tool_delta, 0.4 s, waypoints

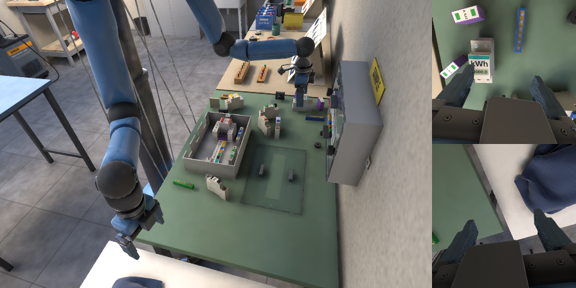R -230 606 339, 0 100 0, -45 0 -89, 94. L 321 643 982, 9 100 -1, -39 3 -92, 94. Base. Camera 738, -6 67 74, 100 8 0

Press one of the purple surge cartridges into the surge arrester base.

R500500500 L570429522502503455466 B500500500
